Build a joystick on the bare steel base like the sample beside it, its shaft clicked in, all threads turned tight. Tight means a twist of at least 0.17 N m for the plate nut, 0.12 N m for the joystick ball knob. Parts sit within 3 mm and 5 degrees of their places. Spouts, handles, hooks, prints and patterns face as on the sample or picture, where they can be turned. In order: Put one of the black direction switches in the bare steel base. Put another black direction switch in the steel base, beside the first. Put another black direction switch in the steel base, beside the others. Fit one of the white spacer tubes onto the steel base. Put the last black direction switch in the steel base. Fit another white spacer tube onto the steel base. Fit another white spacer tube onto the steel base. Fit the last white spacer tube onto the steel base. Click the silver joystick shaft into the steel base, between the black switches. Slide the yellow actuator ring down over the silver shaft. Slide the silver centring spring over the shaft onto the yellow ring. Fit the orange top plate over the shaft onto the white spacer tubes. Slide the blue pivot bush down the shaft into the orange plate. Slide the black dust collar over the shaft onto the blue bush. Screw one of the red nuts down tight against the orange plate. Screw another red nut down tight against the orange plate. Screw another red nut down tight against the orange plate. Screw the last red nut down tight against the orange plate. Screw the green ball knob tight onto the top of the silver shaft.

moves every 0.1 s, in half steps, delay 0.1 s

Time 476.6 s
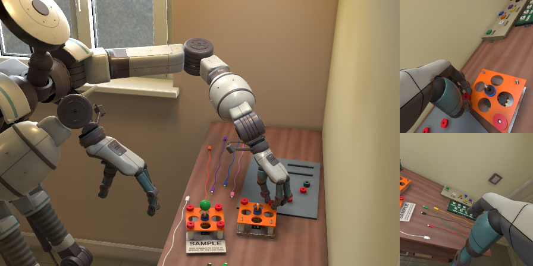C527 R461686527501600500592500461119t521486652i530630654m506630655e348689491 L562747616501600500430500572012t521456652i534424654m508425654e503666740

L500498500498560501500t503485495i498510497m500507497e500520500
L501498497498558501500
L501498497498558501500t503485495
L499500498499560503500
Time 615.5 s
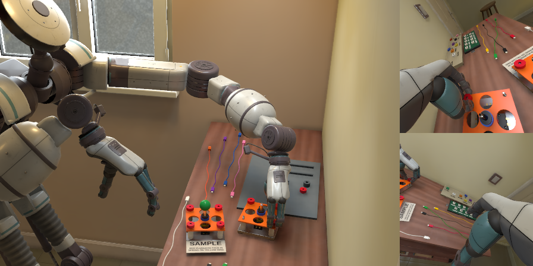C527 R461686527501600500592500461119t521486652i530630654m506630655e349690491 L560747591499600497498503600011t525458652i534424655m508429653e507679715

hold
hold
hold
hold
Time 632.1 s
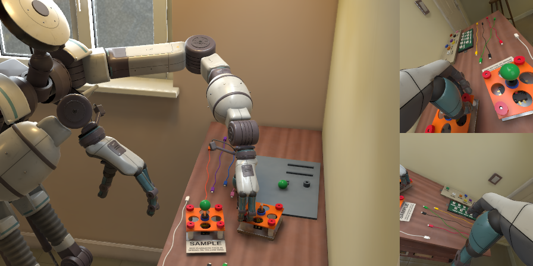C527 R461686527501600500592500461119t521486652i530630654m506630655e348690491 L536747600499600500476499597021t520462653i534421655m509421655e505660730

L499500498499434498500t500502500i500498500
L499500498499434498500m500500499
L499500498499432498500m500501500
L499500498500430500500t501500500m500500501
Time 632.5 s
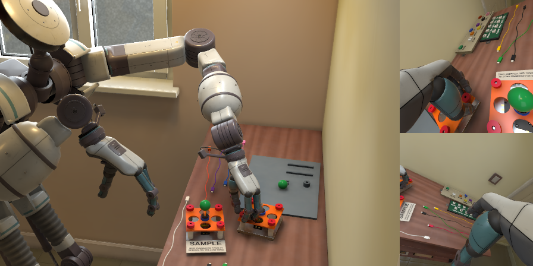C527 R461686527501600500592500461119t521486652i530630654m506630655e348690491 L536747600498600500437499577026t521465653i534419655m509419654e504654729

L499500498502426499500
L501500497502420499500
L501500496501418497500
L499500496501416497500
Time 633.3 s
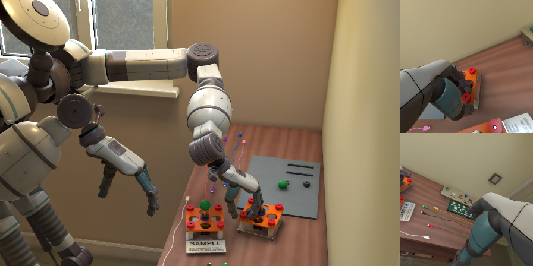C527 R461686527500600500592500461119t521486652i530630654m506630655e349690491 L536747599498600498402498479026t522465653i534419655m509418655e507661708

L499500496504416499500
L499500498502416499500
L499500498503420501500i500501500m500501500
L500500500503434501500t500498500m500502500
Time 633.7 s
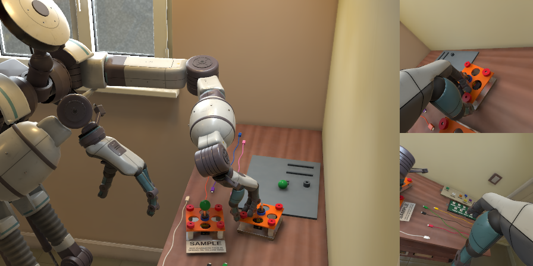C527 R461686527500600500592500461119t521486652i530630654m506630655e349690491 L537747599499600498429498430026t522465653i534419655m509418655e507667693

L500500500502450499500t500499500m500501500
L500500500502470499500
hold
hold
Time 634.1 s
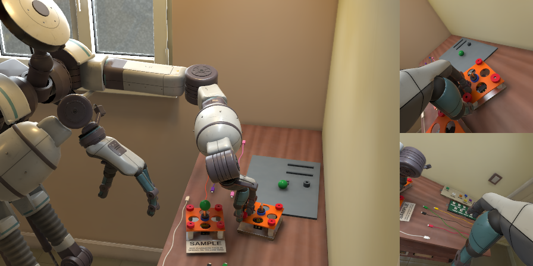C527 R461686527501600500592500461119t521486652i530630654m506630655e349690491 L537748599499600499453498412024t522464653i534420655m509420655e506673685

hold
L502496499502514499500t500498500i500503500m500503500e501470502
L502494499501530497500t500496500i500505500m500505500
L500492500501552497500i500505500m500505500e506458534
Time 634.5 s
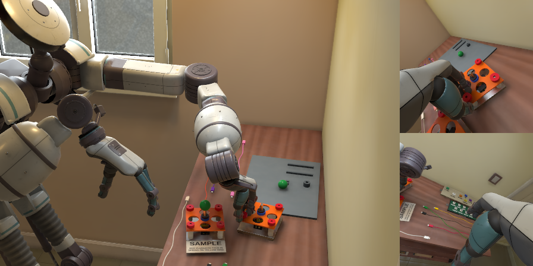C527 R461686527501600500592500461119t521486652i530630654m506630655e348690491 L537747598499600500448499415022t522463653i534421655m509421655e505671684

L497498503500570500500t500496500i500502500m500501500e508468554
L497498503500584500500t500494498i499504498m500503498
L497500503498590501500t501486495i498509497m500507496e506472585
L499500503498594501500t502480493i498511496m499510495
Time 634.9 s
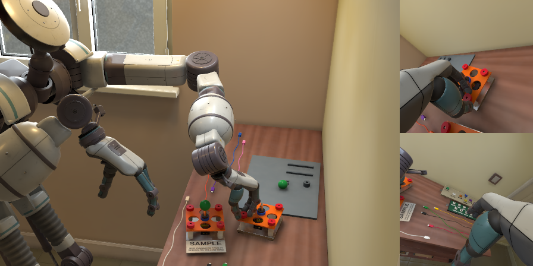C527 R461686527501600500592500461119t521486652i530630654m506630655e348690491 L536747599500600501414500450015t522459653i534422655m509424654e507664694

L499498503498596501500t501480493i498512496e500480602
L501498504498596501500t501478492i498513496m499510496e496484603
L501498504498594501500m500510496
L503498503496590501500t501477492i498514496e490494592
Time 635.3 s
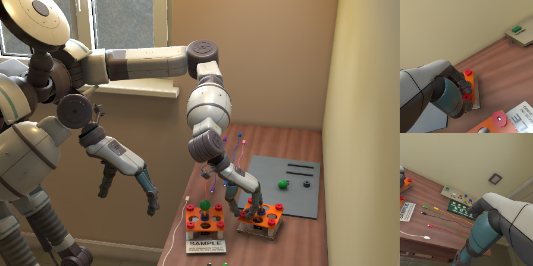C527 R461686527501600500592500461119t521486652i530630654m506630655e348690491 L536747599500600501401500514012t522457652i534423654m508426653e507659712

L503498501496586501500t501478492i498513496
L503498501496580501500t501479492e490492561
L502498499496572501500t501481493i497511496m500509496
L502498499498568501500t501483494i498510497m500508497
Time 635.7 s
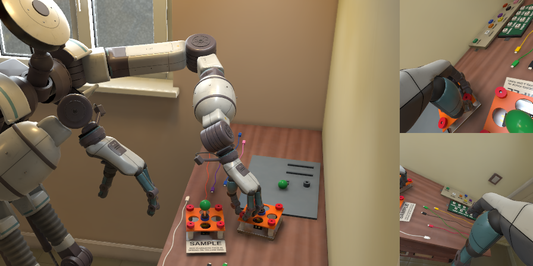C527 R461686527501600500592500461119t521486652i530630654m506630655e348690491 L536747600501600500425501566012t522457652i534424654m509426653e505658727

L502498499499566503500t501484495m500507497
L502498499499560503500t501484495i498509497e497492510
L502498499499556503500t501485495i498509497
L501498497498554501500
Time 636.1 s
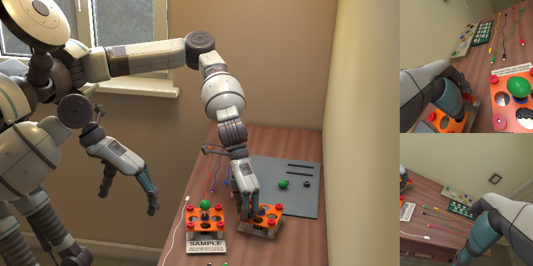C527 R461686527501600500592500461119t521486652i530630654m506630655e348690491 L537747600500600499460501592013t522458652i534424654m509426654e504657731

L499498498498554501500t501485495e503566508
L499498498500556500500m500506498e503588501
L500500500501560502500
L500500500501560502500
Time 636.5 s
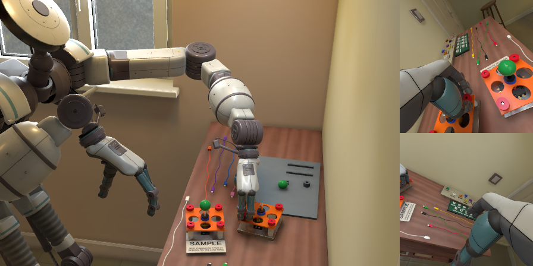C527 R461686527501600500592500461119t521486652i530630654m506630655e348690491 L537746599500600498497502600013t521459652i534424654m509426654e505667732

L497500499500552500500
L497500499500534500500t501489497i499505498m500504498
L496500499500504500500t500497500i500501500m500501500
L496500499501476502500t500501500i500499500m500499500e499480515
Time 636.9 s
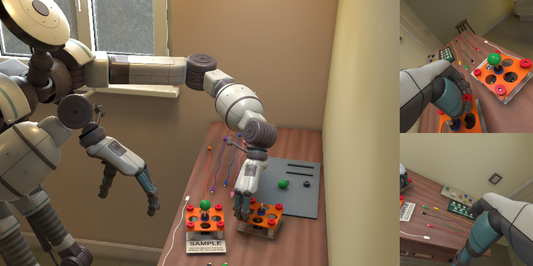C527 R461686527501600500592500461119t521486652i530630654m506630655e348690491 L538746599499600498527503596013t521459652i534424654m509426654e505676727

L496498499502454499500i500499500
L496498501502442499500t501500499i500499500m500499500
L496498501500438500500t501500500i500498500m500499500
L496500501500438500500t501502500i500496500m500496500
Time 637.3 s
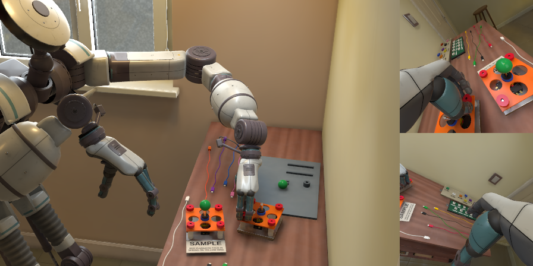C527 R461686527501600500592500461119t521486652i530630654m506630655e348690491 L537746599499600499496501600018t520462653i534423654m509423654e505670731

L498500501500440500500t501503500i500496500m500496499
L498500501499440498500e498478505
L498502501499438496500t500501500
L496500501496436495500m500499500
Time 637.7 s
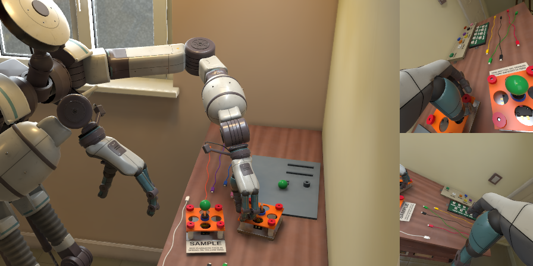C527 R461686527501600500592500461119t521486652i530630654m506630655e348690491 L536746599499600498456501590025t521464653i534419654m509419653e504663733

L496500501494432494500
L498498501493430492500t500501500m500499501
L497498499494424489500m500500501e509518459
L497496497498418488500
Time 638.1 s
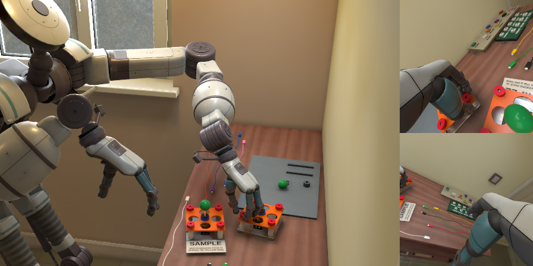C527 R461686527501600500592500461119t521486652i530630654m506630655e348690491 L536746599503600495420506560026t521465653i534419654m509418654e505667732

L496498495499412492500i500499500e514512413
L496500495501408496500t500501500
L498498494503404497500m500499500e510514382
L500500494504404499500
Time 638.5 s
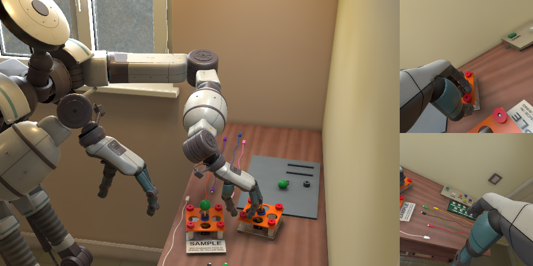C527 R461686527501600500592500461119t521486652i530630654m506630655e348690491 L536746599508600498400508503027t521466653i534418654m509419654e507670718

L502498493504404499500e499516375
L502500493504404499500e493486377
L504496494505408496500e489454377
L505494496504416499500m500501500e485444391
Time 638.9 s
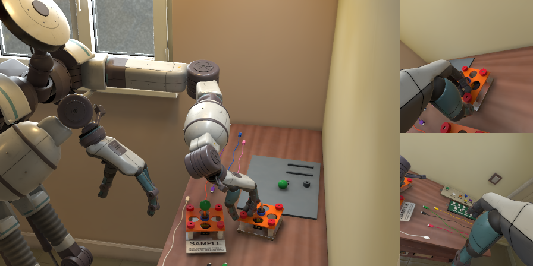C527 R461686527500600500592500461119t521486652i530630654m506630655e349690491 L536747598506600504419507441028t521466653i534418654m509418654e507672695

L504498501497432503500t500499500e486450431
L508500504488450508500t501493499i499503499m500504499e492456471
L507502508488472508500t500499500i500502500m500502500
L504502505493488505500t500497500i499502500m500502500e500488500
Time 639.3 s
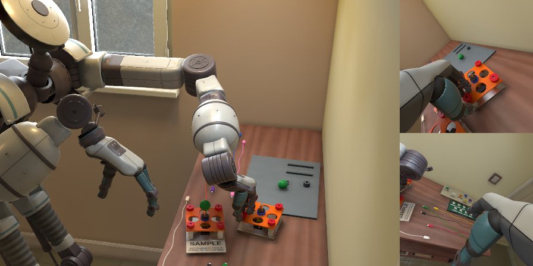C527 R461686527501600500592500461119t521486652i530630654m506630655e348690491 L537747598500600502451502413023t522463652i534419654m509420654e505662681

Lt500503501i500498501m500499501
Lt500501500i500499500m500501500
Lt500501500i500501500m500499500
Li500501500
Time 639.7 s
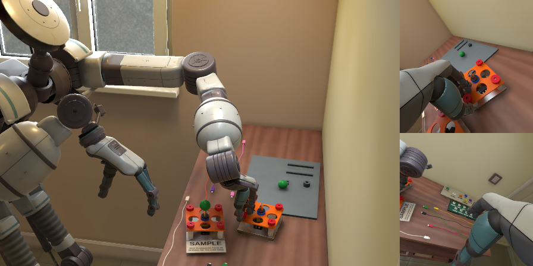C527 R461686527501600500592500461119t521486652i530630654m506630655e348690491 L537747598499600501453500412024t521464653i534419654m509420655e505661681

Lm500501500
L501500502500512500500t500497500i500503500m500505500
L498500501500526500500i500505500
L498500501500546500500t500497500m500504500
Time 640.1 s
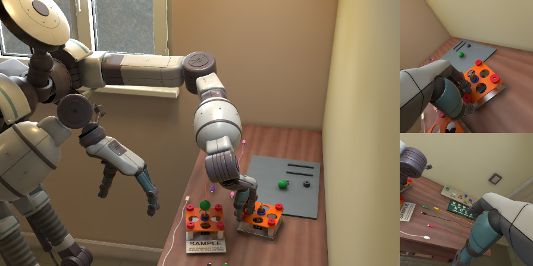C527 R461686527501600500592500461119t521486652i530630654m506630655e348690491 L537747599499600501449500414021t521463653i533421655m509422655e505660681

L497500499500566500500t500497501i500504500m500499500e506472547
L496500501500582500500t500500501i500500499m500499500
L496498501498590501500t501492498i499506498m500506498e506466583
L498500505498594501500t502480493i498512496m499512495
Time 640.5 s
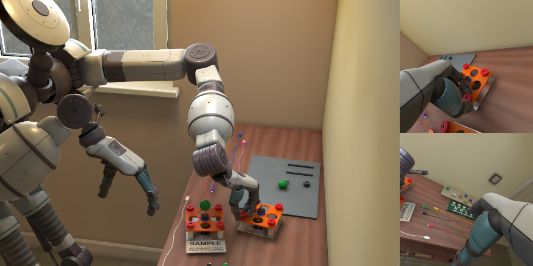C527 R461686527501600500592500461119t521486652i530630654m506630655e348690491 L536747599500600501415500447018t522461654i534422655m509423655e506656690

L499498504498594501500t502476491i498515496m499514495e502476601
L499498503498596501500t501480493i498513496m499511495
L501498502498594501500t501481493m500510496e495488601
L501498502496592501500t501484494m500509496
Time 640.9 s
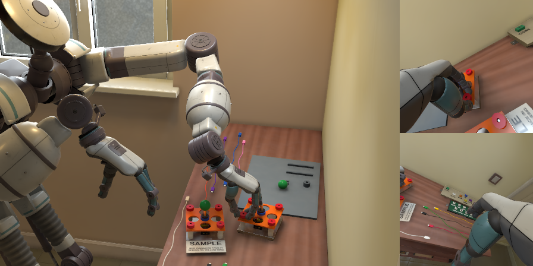C527 R461686527501600500592500461119t521486652i530630654m506630655e348690491 L536747599500600501401500510012t522458652i534424655m508426654e506651708

L503498501496588501500t501485495i498511497e490494582
L503498501496582501500t501486496i498510497m500508497
L503498501496574501500t500487496e491490548
L500500500499568503500i498509497m500507497
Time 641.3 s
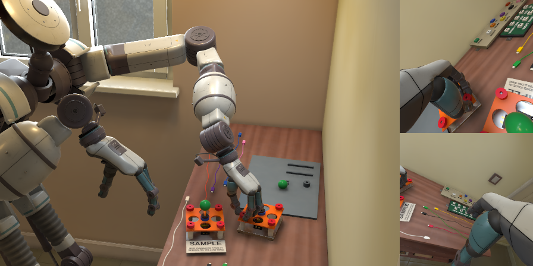C527 R461686527501600500592500461119t521486652i530630654m506630655e348690491 L536747599501600500424501564013t522459653i534424655m509426654e505650723

L500498500499566503500t500488497i499508498e494476513
L500498500499560503500t501489497m500506498e496480501
L500498500498552501500i499507498
L499500498499548503500t501490497e505544513
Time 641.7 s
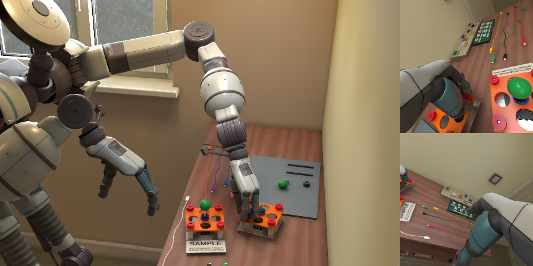C527 R461686527501600500592500461119t521486652i530630654m506630655e348690491 L537747599500600499458501591013t521459653i534425655m509426655e504646727

L499500498499550503500t501491497i498506498m500505497e507588525
L500500500499554503500t501492498i499505499m500505498e507614521
L498500501501558502500i499504499m500504498
L499500503501560502500t502490497i499505498
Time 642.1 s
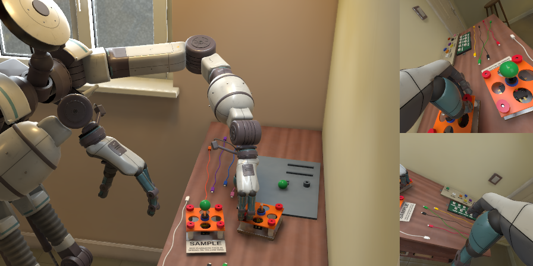C527 R461686527501600500592500461119t521486652i530630654m506630655e348690491 L537747599500600498493502600014t521460653i534425655m509426654e505660730

L498500501500556500500
L498502501498546501500t501492497i499505498
L498500501500520500500t501496499i500502499m500502499
L496500501500490500500t500500501i500500501m500499500
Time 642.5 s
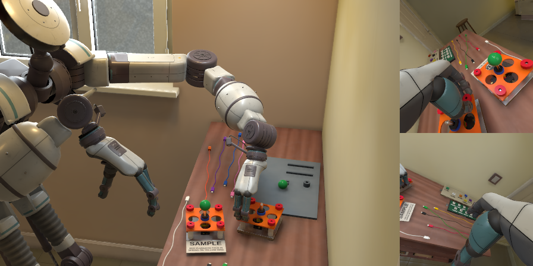C527 R461686527501600500592500461119t521486652i530630654m506630655e348690491 L537747599499600497527503596014t521460652i534425654m509426654e505673727

L496498501502462499500i500499500
L496498501502444499500t500501500i500499500m500499500e496450525
L496498501500438500500i500498500m500499500
L498498501500440500500t500502499i500497500m500499500
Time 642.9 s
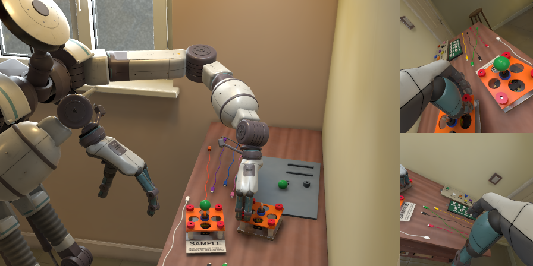C527 R461686527501600500592500461119t521486652i530630654m506630655e348690491 L537747599499600499501501600018t521462653i534424655m509423655e505669730

L498500501500442500500t501505499i500494500m500494499
L497502499500444500500t501505500m500494499e498466501
L496504499499444498500t500503500e499510509
L496504501499442496500t500501501i499499500m500499500e499540515
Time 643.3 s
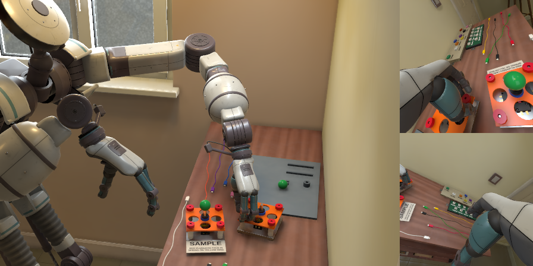C527 R461686527501600500592500461119t521486652i530630654m506630655e348690491 L536747599498600499462500593028t521466653i534418655m509417654e504659731

L499500503496436495500
L500496500493432492500
L497494499492428490500
L495496498494424489500e509518459
